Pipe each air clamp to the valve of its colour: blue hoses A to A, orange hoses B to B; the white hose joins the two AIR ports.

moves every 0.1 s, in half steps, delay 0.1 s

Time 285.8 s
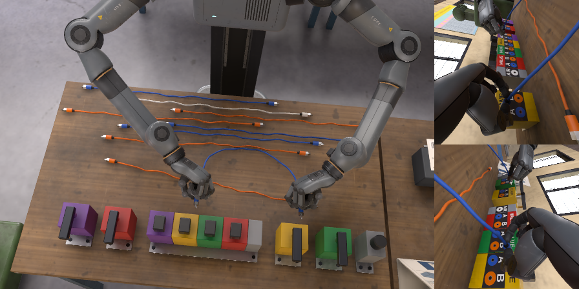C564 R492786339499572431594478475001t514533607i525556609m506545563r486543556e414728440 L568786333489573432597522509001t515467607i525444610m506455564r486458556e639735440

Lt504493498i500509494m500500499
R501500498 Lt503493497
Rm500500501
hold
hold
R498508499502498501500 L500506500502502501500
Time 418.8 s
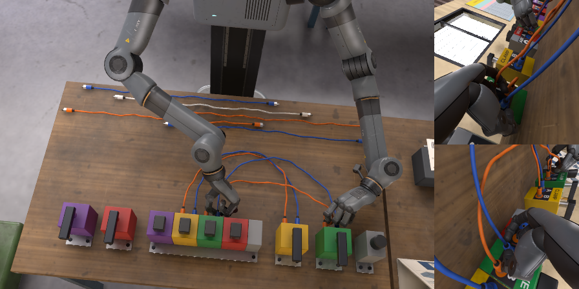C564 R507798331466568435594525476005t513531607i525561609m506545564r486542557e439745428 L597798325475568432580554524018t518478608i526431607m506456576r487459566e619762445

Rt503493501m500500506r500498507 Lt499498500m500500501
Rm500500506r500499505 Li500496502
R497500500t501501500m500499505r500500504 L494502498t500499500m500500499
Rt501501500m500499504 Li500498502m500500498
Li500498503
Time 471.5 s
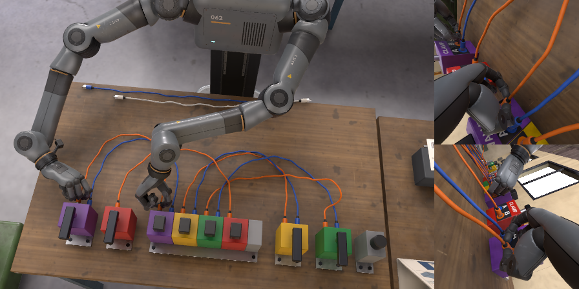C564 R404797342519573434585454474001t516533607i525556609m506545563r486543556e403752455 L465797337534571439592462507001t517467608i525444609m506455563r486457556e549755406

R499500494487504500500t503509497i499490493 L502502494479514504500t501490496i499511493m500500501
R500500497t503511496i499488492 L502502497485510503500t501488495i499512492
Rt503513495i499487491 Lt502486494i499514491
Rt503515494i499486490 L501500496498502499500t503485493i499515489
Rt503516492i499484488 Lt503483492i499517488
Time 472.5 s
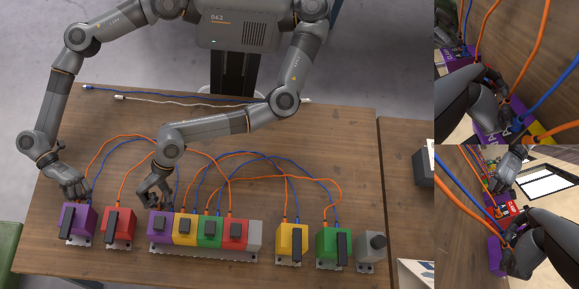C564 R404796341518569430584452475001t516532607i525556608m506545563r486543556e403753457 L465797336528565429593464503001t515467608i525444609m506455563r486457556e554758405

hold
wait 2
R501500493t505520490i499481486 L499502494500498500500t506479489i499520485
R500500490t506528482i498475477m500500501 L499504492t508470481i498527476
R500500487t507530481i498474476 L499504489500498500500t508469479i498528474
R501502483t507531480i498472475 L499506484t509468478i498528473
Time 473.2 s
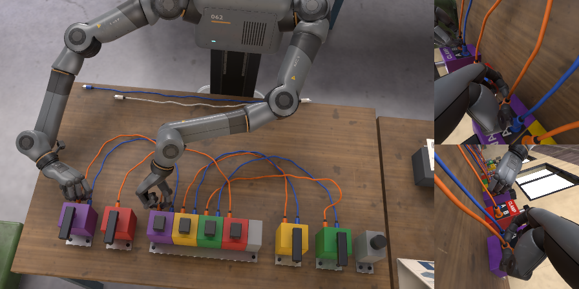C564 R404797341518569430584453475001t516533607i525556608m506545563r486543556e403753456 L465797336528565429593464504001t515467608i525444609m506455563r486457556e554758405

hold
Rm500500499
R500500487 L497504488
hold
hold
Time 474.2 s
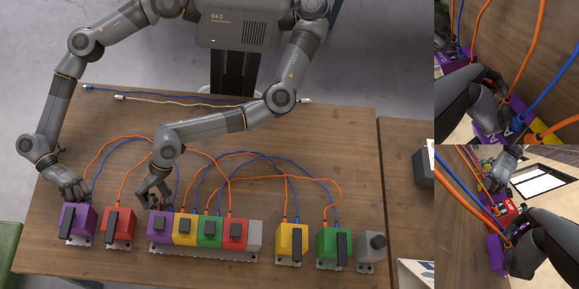C564 R403797340522566429580446474000t512535606i525556608m506545563r486543556e406757453 L465797335530561427590457502001t515467608i525444609m506455563r486457556e551756406

R501498473 L504508475
R502498481 L504508482
R503498490 L503506492501500498500
R503496492
L503506492
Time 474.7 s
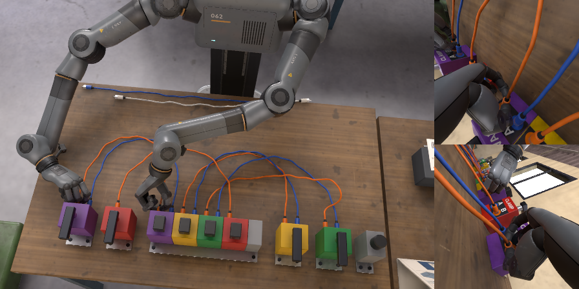C564 R403798339522566428580446474000t512536605i525556608m506545563r486543556e406757453 L465797334530561427590457501001t515466608i525444609m506455563r486457556e551756406

hold
R503496490 L502506491
hold
hold
R505498494500502500500 L502504497500500500500
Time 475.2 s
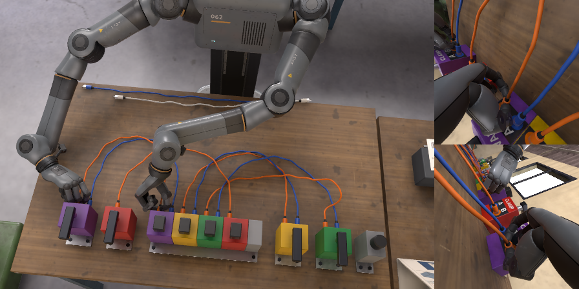C564 R403798339522566428580446474000t512536605i525556608m506545563r486543556e405757454 L465797334531561427590457502001t515466608i525444609m506455563r486457556e551756406

R504498498500506500500 L503502500500498500500
R504498501 L502502504
R505496504 L501502506
R504496505 L499502507
hold
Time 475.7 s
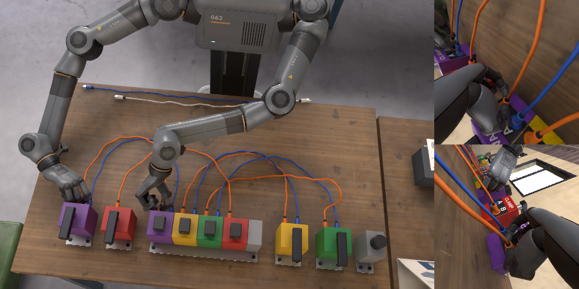C564 R403798339520566428579446471000t511536606i525555608m506545563r486543556e404756457 L465797334532561427590457503000t514466608i525444609m506455563r486457556e551756406

hold
Rt509522486i498478483 Lt508475484i498524481
Rt503508496i499491495 L498500506t502491496i499509495
R502496504t500499500i500501500 Lt500501500i500499500
L496500505i500498500
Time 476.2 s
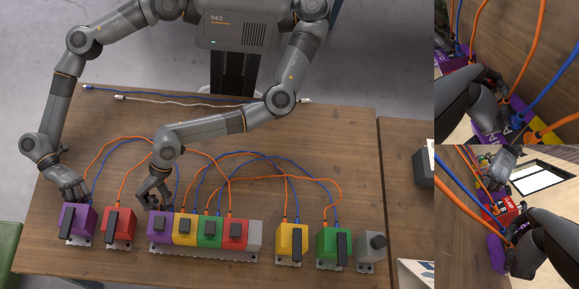C564 R403798340520567428579446471000t511536606i525555609m506545563r486543556e404756457 L465797334532561428590457503000t513466608i525444610m506455563r486457556e551756406

R502498501t501499500i500502500 Lt501502500i500497500
Rt501498499i500502499 Lt501502499i500498499
R503500500t502495500i501506499m500500502r500499502 L503500500t502505499i501494499m500500502r500501502
Rt504489501i501512499m500500506r500499505 L503500500t503510500i501490499m500501505r500501505
Rt505490501i501510500m500499508r500499505 Lt504509501m500502507r500501505
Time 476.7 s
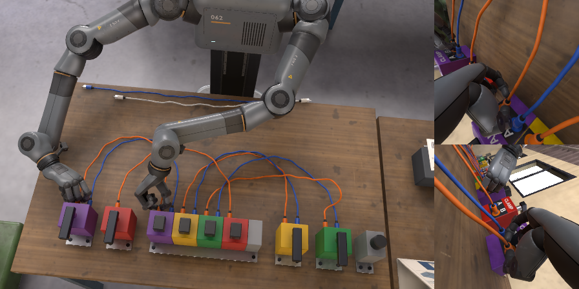C564 R403797340520566428579446472004t511532606i525559609m506545563r486543557e404756457 L465797335531561427590457502006t513470607i525440609m506455564r486457557e551756406

Rt504495501i500505500m500499507r500499505 Lt503504500m500501507r500501505
Rt503500501m500500505r500499505 Lm500500506r500501505
Ri500500501m500500504r500499504 L500498500t500498499r500501504
R499496502r500499503 L499496502t500499500r500501503
R496490505 L495492504m500500501
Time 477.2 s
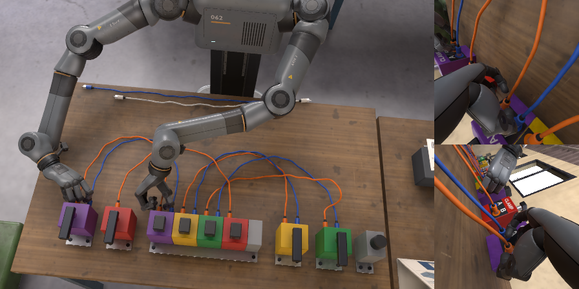C564 R404797340520566428579446472015t517524608i526568609m506544573r487541565e404756457 L465797335531561427590457502016t517477607i526431609m506456574r487459565e551756406

R497482510 L491484511m500500501
R494466524 L488468526
R493452538 L487456543
R501458554 L501460554
R512474560 L519472558
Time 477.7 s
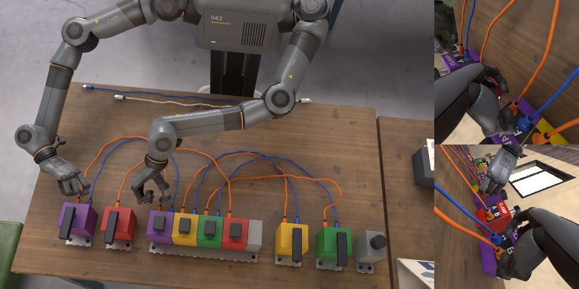C564 R402791345520566428579446472015t517524608i526568609m506544575r487540566e401751463 L462791340531561427590457502016t517476608i526431609m506456575r487460566e551755405

R516488548 L524486544
R512498527 L520496526
R504502511 L510500510
R500502503
hold
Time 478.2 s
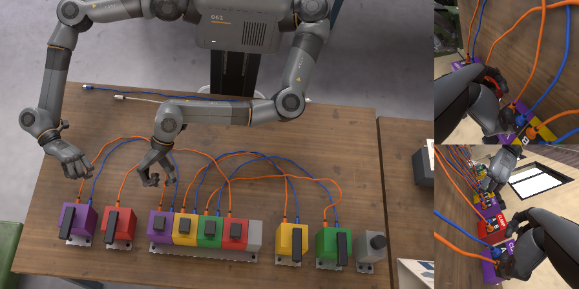C564 R405788355520566428579446472015t517524608i526568609m506544575r487540566e397744475 L466787350531561427590457502016t517476608i526431609m506456575r487460566e558757404

hold
hold
R501492498 L500492500e501486496
R500480500e500476500 L500480500e501474496
R500464500e500458500 L503464500e501464498
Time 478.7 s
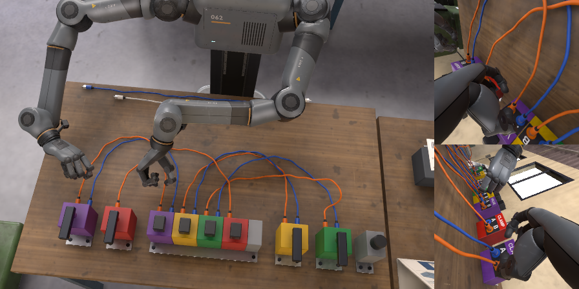C564 R405786355520566428579446472015t517524608i526568609m506544575r487540566e397744475 L466786350531561427590457502016t517476608i526431609m506456575r487460566e558756403

R502450501e500450500 L502452501e500454500
R502442501e499448502 L502442501e498448499
R502448501e499452502 L500448500e498452499
R500456500e499456502 L500456500e500456500
R500458500e500458500 L501458498e500456500
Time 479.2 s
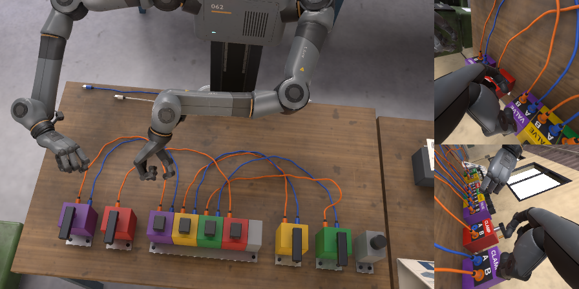C564 R405774355520566428579446472015t517524608i526568609m506544575r487540566e397731475 L466774350531561427590457502016t517476608i526431609m506456575r487460566e558744403

R500456500e500456500 L501456498e500456500
R500454500e500456500 L502454501e500456500
R500456500e500456500 L502456501e500458500
R500460500e500458500 L500458500e500458500
R502466501e500464500 L500468500e499462502
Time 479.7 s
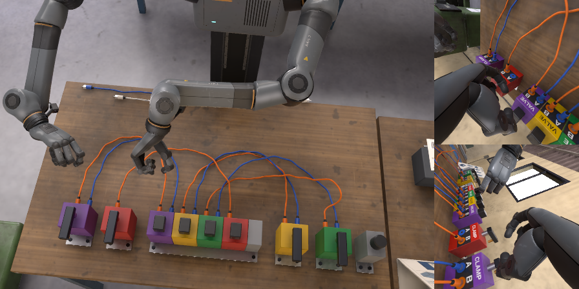C564 R405761355520566428579446472015t517524608i526568609m506544575r487540566e397720475 L466761350531561427590457502016t517476608i526431609m506456575r487460566e558732403

R502478501e501474498 L500480500e499470502
hold
L500498500
hold
hold
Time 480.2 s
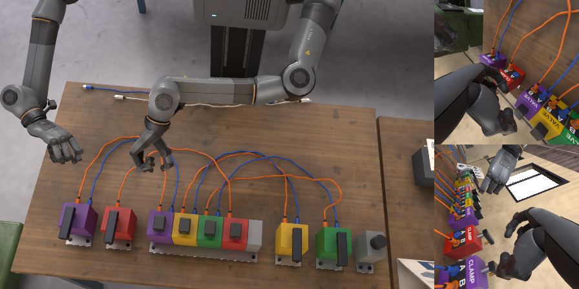C564 R405758355520566428579446472015t517524608i526568609m506544575r487540566e397714475 L466758350531561427590457502016t517476608i526431609m506456575r487460566e558727403

R500498500
B497500500
B486500500
B471500500
B461500501
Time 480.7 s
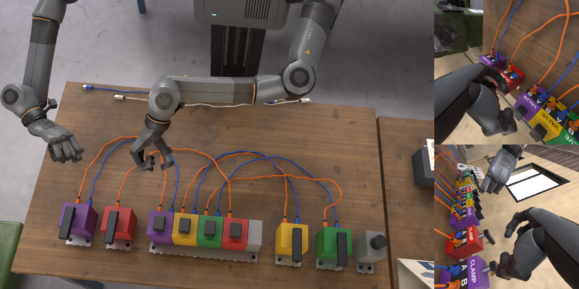C564 R405759357520567428579446472015t517524608i526568609m506544575r487540566e397714477 L467758352531562428590457502016t517476608i526431609m506456575r487460566e558726405

B461500501
B472500501
hold
hold
hold
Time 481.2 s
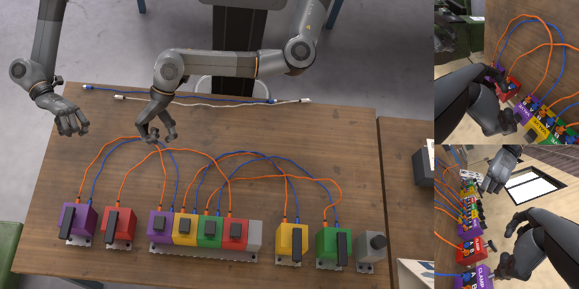C564 R407757374520566427579446472015t517524608i526568609m506544575r487540566e399714492 L468756369531561427590457503016t517476608i526431609m506456575r487460566e560726421

hold
hold
hold
hold
hold
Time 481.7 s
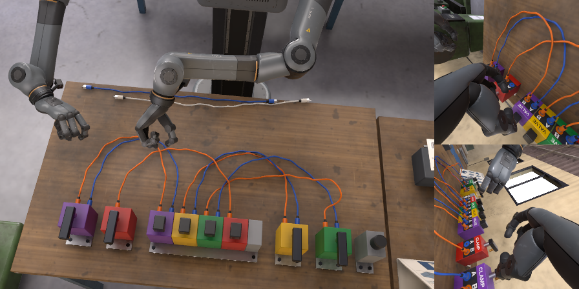C564 R407757373520566428579446472015t517524608i526568609m506544575r487540566e399714491 L468757368531561427590457503016t517476608i526431609m506456575r487460566e560726421

hold
hold
R499500514500506503500 L517504514490498500500
R498504526504512505500 L537512524479494504500
R497512540507522511500 L566524536467488507500
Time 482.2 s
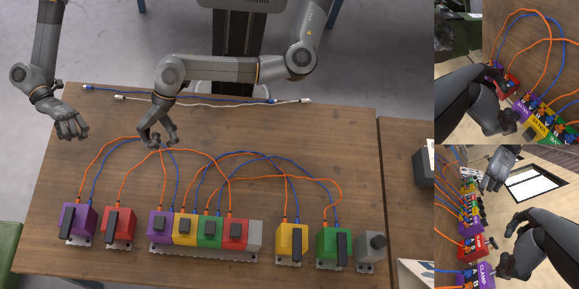C564 R406758374517567428579447469015t517524608i526568609m506544575r487540566e399713493 L470758368532558425590457506016t517476608i526431609m506456575r487460566e562727420

R495516549509528512500 L584528545459486511500
R497516546509524512500e503434548 L577526545466488511500
R497510536505518509500e506440528 L559518535474488510500
R496510528505516506500e507454521 L546516526480488510500
R493514525505516506500e506472525 L543518523483490509500
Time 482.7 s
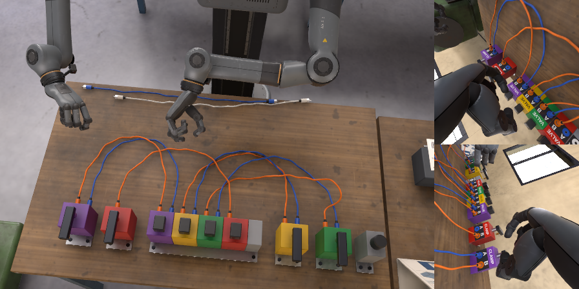C564 R405762384496572431576457451015t517524608i526568609m506544575r487540566e399699505 L488763378536538415592472526016t517476608i526431609m506456575r487460566e580738422

R497518530505518506500e504500544 L552518528481488511500
R498516542505522509500e504538566 L565520538479484514500
R494514551505526509500e508562587 L577522545478482518500
R490514555504530511500 L586524549477478523500
R492522559506534512500 L595528554479474527500
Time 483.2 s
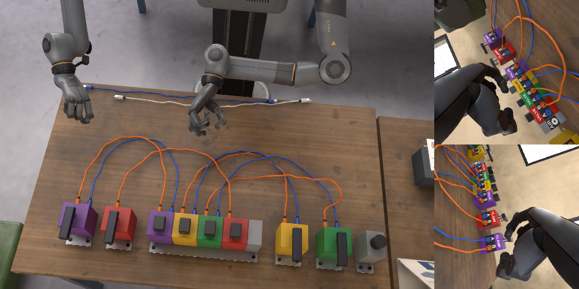C564 R403766395478575437567465435015t517524608i526568609m506544575r487540566e400702519 L505768387543528414590491542016t517476608i526431609m506456575r487460566e593745428

R491526561506536512500 L598530556482470529500e555534543
R493526561504536511500 L598528556487468530500e550530544
R493526561503536510500 L598528556491464531500e550546569
R492526562504536508500 L598528556494462531500e552566606
R492528562502536507500 L595528556497460530500e548570634
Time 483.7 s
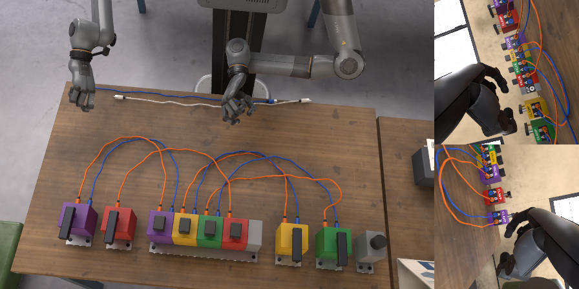C564 R400773410454573450547473416015t517524608i526568609m506544575r487540566e414732542 L529775401556531423576519562016t517476608i526431609m506456575r487460566e609755442

R492530562502538507500 L597528558499456530500e540562650
R492532562502538507500 L598526556502454530500e528548659
R493534561502536504500 L597528555505452529500e517536660
R492536559502536501500 L592528554508452526500e502522656
R490536558502536501500 L589528552509450525500e487510647
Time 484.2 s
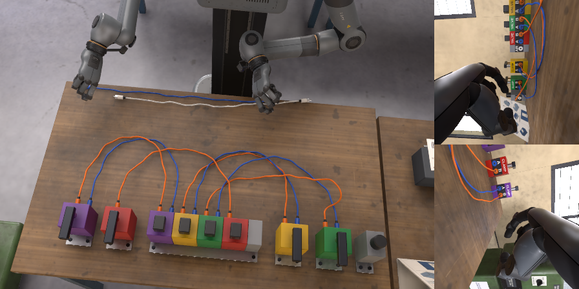C564 R397781428436571470518476404015t517524608i526568609m506544575r487540566e441752552 L556783418570550449538536586016t517476608i526431609m506456575r487460566e619769481

R490540558502538501500 L583528549513450523500e469504641
R491544557500538500500e592530496 L580532547514450521500e453498633
R494548551501538498500e565516495 L575536543515448519500e438494616
R494552544502534497500e539508495 L568538540515450517500e432492594
R495546526501522498500e514502498 L548540530511468509500e448490566
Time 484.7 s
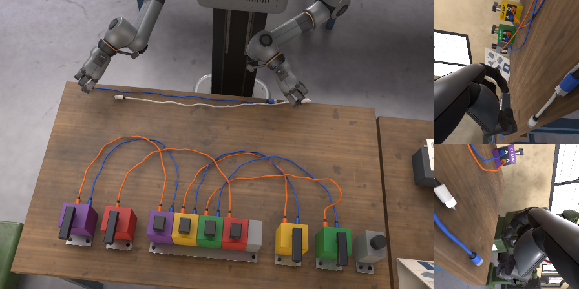C564 R395793445431572497481477405015t517524608i526568609m506544575r487540566e465761552 L580793434571570493483527595016t517476608i526431609m506456575r487460566e610769517

R497534513501510498500e494496505 L528538516505486504500e479490537
R499518504e489496504 L514526505502496501500
Re496498502
hold
hold
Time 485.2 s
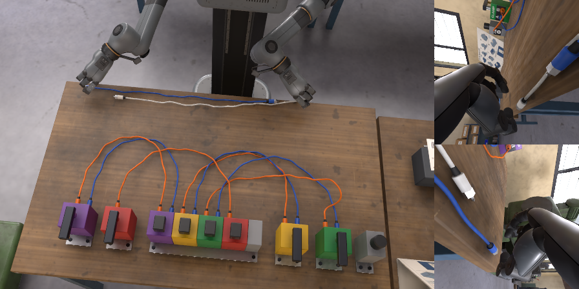C564 R394799448431572502474478406015t517524608i526568609m506544575r487540566e466761552 L585799437569572503472523593016t517476608i526431609m506456575r487460566e604767527

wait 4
L498500499
hold
hold
hold
L502518501t500495500i499505500
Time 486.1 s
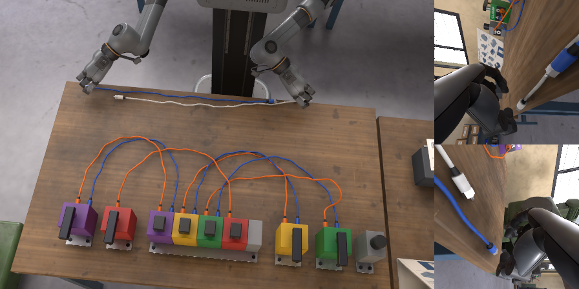C564 R394799448431573502474478406015t517524608i526568609m506544575r487540566e466761552 L585799437569572503472523593016t517476608i526431609m506456575r487460566e604768526

L504534501500502500500
L504536501
L500530500i499505500
L498518499t500499500
L500508500t500499500i499505500
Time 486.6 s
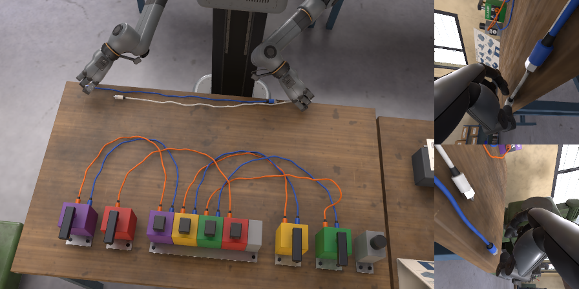C564 R394799448431572502474478406015t517524608i526568609m506544575r487540566e466761552 L586806437569572502473523594008t517471608i525437609m506456575r487460566e604767526

Lt500497500i499505500
Lt500497500
Lt500496500i499505500
Lt500496500i499505500
Lt501498498i500503498
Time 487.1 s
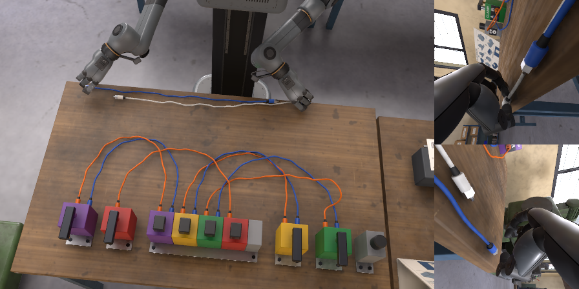C564 R394799448431573502474478406015t517524608i526568609m506544575r487540566e466761552 L586806437569572502473523593003t517468608i525441609m506456575r487460566e604767526

L502504501t501491495i499509494m500500497r500500498
L498500496t503485491i499515490r500500497
L495492486503504500500t503484492i499516490m500500497
L491484465502512501500t503486493i499515491m500500497r500500497
R500500500 L490480444500522500500t503491497i499512494m500500497r500500497
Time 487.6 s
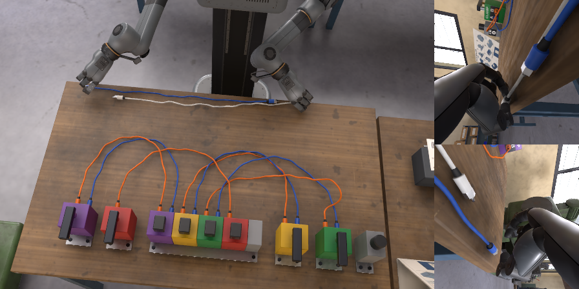C564 R394799448431572502474478406015t517524608i526568609m506544575r487540566e466761552 L585806436569572502474522594000t516466606i525442609m506456572r487460564e604768525

L489484433500528500500t503494498i499508496m500500497
L488492430500528500500m500500497r500500497
L489502433500528500500t503493497i499509494m500500497
L489512439499526502500t503491496i499511493m500500497r500499497e526504460
L493516457499516502500t503489495i499512492m500500497
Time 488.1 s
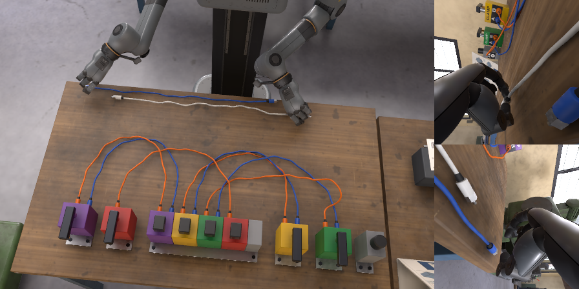C564 R394799448431572502474478406015t517524608i526568609m506544575r487540566e466761552 L582803418568572486496522598000t516466607i525443609m506456567r487460560e608771516

L496516479t503487494i499514491r500499498
L499510494t503488495i499513491m500499498r500499498
Lt503493497i499509494m500499498
Lt503494498i499508495r500499499
hold
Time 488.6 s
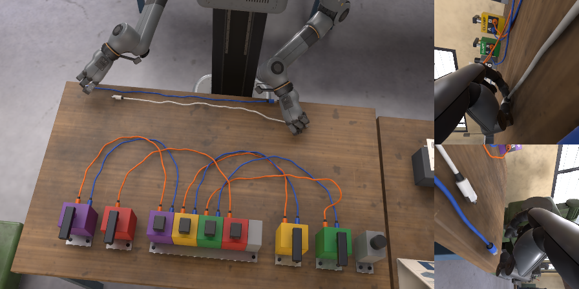C564 R394799448431573502474478406015t517524608i526568609m506544575r487540566e466761552 L581806412566573481503522597001t516466607i525443609m506455563r487458556e610771511

Lt502495498i499506496
Lt501498500i500502499
Lt500501500i500499500
Li500499500
Lt500502500i500498500
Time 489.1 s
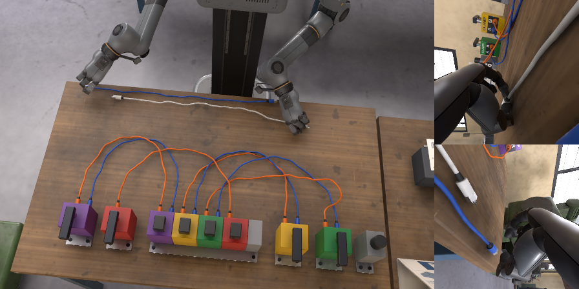C564 R394799448431572502474478406015t517524608i526568609m506544575r487540566e466761552 L581806412566573481503522597002t516467607i525442609m506455563r486457556e610771511

Lt500502500i500497500
Lt500506500i501493500m500500502r500501502
Lt501509501i501490500m500501506r500501505
Lt501506500i501493500m500502507r500501505
Lm500501508r500501505
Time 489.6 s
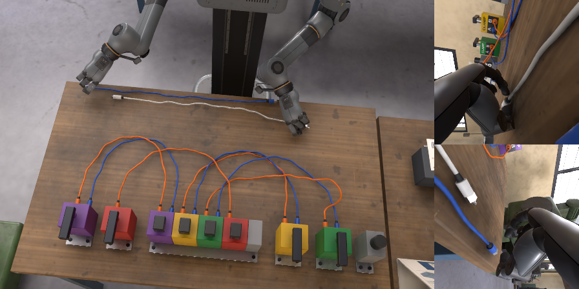C564 R394799448431572502474478406015t517524608i526568609m506544575r487540566e466761552 L581806412566573481503522597011t516473607i526435609m506456565r487458558e610771511

Lm500500506r500501505
Lt501501501m500499504r500501505
Lt502501501m500499502
hold
L500500500t502502501m500500501r500500501
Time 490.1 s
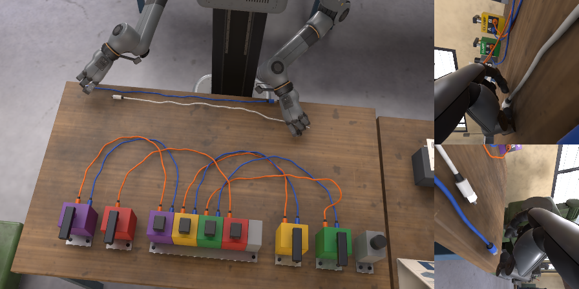C564 R394799448431572502474478406015t517524608i526568609m506544575r487540566e466761552 L581806412566573481503522597015t516475607i526431609m506456574r487460566e610771511

L497490500
L494478505
L480462520498496499500t500500499
L466452534498492499500t499499500
L453458544500486500500t499499500
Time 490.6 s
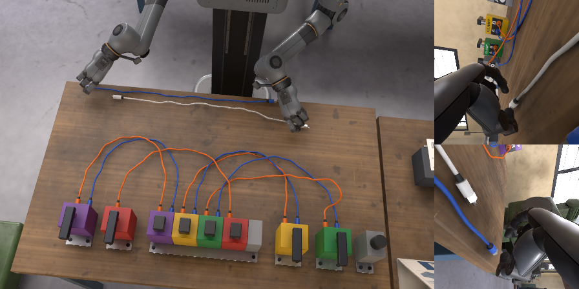C564 R394799448431572502474478406015t517524608i526568609m506544575r487540566e466761552 L578800415566573482501523597016t518477608i526431609m506456575r487460567e608772512

L446472549500484500500
L443484554501482498500
L441492556501482498500
L443504554500482500500
L448514551500484500500e455504506
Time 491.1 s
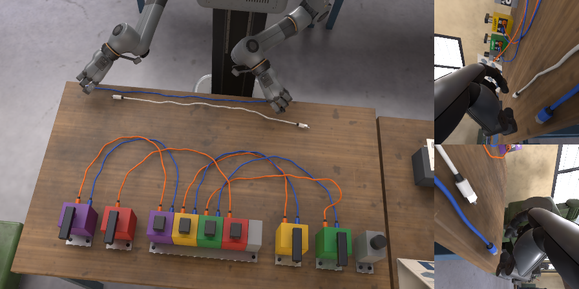C564 R394799448431572502474478406015t517524608i526568609m506544575r487540566e466761552 L563795429568572492487523597016t517476608i526431609m506456575r487460567e594775516

L462522536500488500500
L480522520
L494516508
hold
hold
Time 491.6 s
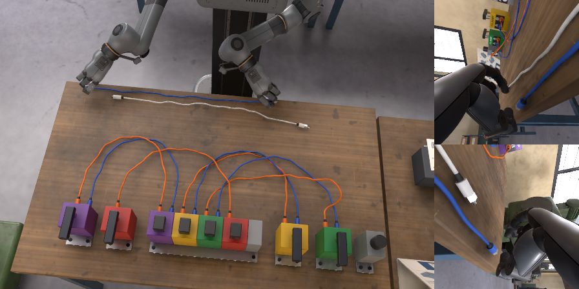C564 R394799448431572502474478406015t517524608i526568609m506544575r487540566e466761552 L556799436569572497480523595016t517476608i526431609m506456575r487460567e588775517

hold
R502518501t500503500i500497500e492496504 L500516500t500498500i500503500
R503534502500498500500t500505500i499495500e485492506 L499534502t500495500i500505500
R502538501i499495500e493498502 L500538503i500505500
R502532501i499494500e506504495 L500532500502500501500i500505500
R501520498t500502500i499494500e506506495 L501520498i500505500
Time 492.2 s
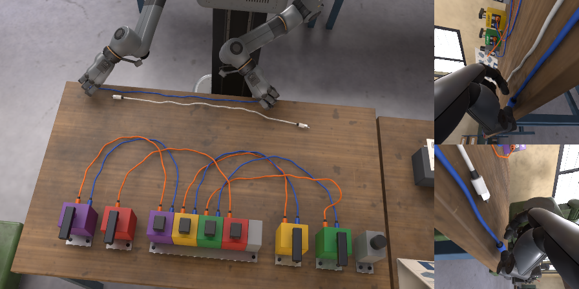C564 R394805449431572502475478406009t517528608i525564609m506544575r487540566e464760553 L556805437569572497480523595010t517472608i526436609m506456575r487460567e588775517

Ri499494500 Lt500499500i499505500
Rt501502500i499494499 Lt501498500i499505500
Rt501503500i499494499 Lt501497500i500505500
Rt501503500i499494499 Lt501497500i500506500
R500506503t501502499i500497498 L499506502t501496500
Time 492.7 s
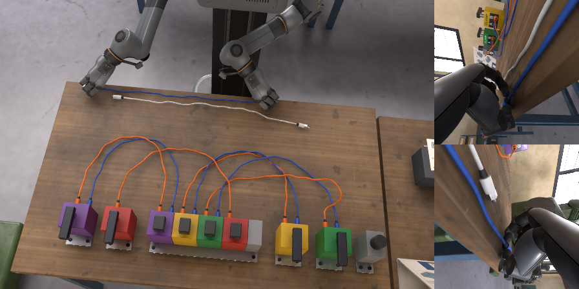C564 R394806448431572501475477406004t516530608i525558609m506544575r487540566e465761552 L556806436568573497480523595005t516470608i525440609m506456575r487460567e588775517

R506496499t502509496i499491495m500500498r500500498 L496496499t500501500i499506500
R513482493500498500500t503515492i499486490m500500497r500500497 L492484494501504498500t501495497i500506496m500500499r500500499
R527464465503486502500e486500499 L482466471500514500500t502488494i499511492m500500497r500500497
R541454441506474505500t502510496i499490494m500500497r500500497 L476454446498528503500t502485493i499510492
R553454419508464506500t502506498i499493496m500500497r500500497 L473454424495540506500t502492497i500507496m500500497r500500497
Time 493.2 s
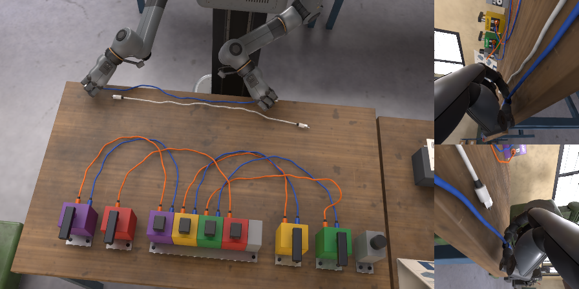C564 R396804447431572500476478405001t516533607i525556609m506544572r487540564e463761552 L555804435569573496482522596002t517469607i525444609m506456574r487460566e587776515

R555460406509456507500m500500497 L473460411492546507500m500500497r500500497
R557468400511454509500i500492495m500500497r500500497 L474466404492550507500m500500497r500500497
R556474399510454510500m500500497 L475472402494552508500t502491496i499509494m500500497r500500497
R555478396509452507500t503508496i499490494m500500497r500501497 L476476400493552509500t502489495i499511493m500500497r500500497e553496438
R555480396509452507500t503510495i499489492m500500497 L476480398491552508500t503487494i499512491m500500497
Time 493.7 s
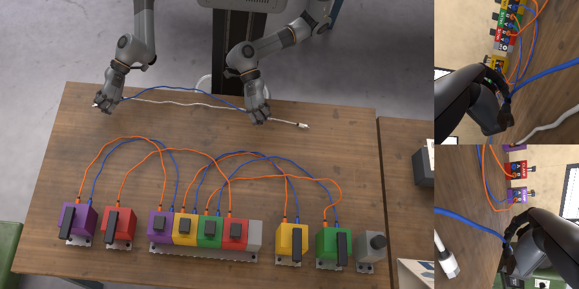C564 R412793420429567478518487402001t516533607i525556609m506544567r487540560e441761542 L546793409555575464523527593001t516467607i525444609m506456569r487460561e595778503

R554482395509452507500t503512494i499487491r500501498 L479484397491552508500t504485493i499514490m500500497r500499498
R552486394509452507500t503514493i499486490m500501498r500501499 L479486397493552509500t504484492i499515489m500500497r500499498
R552488394509452507500t504516493i499484489r500501499 L479486397493554509500
R552488394511452506500r500501499 L480488396494552508500t505482492i499517488m500499498r500499499
R552488391511450506500t505517492i499482488 L481490394494552508500e555454403
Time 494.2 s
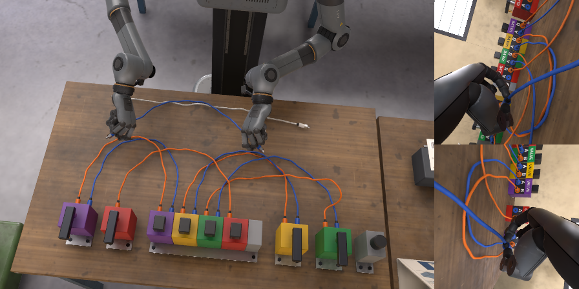C564 R427788391439565455558499419001t515533606i525556609m506545564r487542557e418755516 L539788381527575439561536571001t515467607i525444609m506456564r487459557e609774483

R550492390509450507500 L481492394493552509500e553442396
R548494393509452507500 L483496395493552509500
R546494392511452506500 L483496395495552509500
R543496389511452506500 L485498395495552509500
R536498391508456506500e523442376 L491500397495548509500
